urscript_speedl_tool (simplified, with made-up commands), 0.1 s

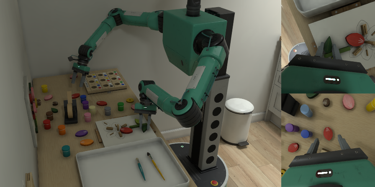R -393 852 1725, -28 90 -33, -77 0 64, 66. L 26 907 1329, -6 94 -34, -99 0 17, 29. Base. Camera 936, 0 47 88, 100 -1 0

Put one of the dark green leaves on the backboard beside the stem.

right: speedl(in_tool([0.000, 0.000, 0.000, 0.00, 0.00, 0.00]), a=5)
right: rq_move(103)
left: speedl(in_tool([0.000, 0.000, 0.000, 0.00, 0.00, 0.00]), a=5)
left: rq_move(163)
set_base([0.000, 0.000, 0.00])
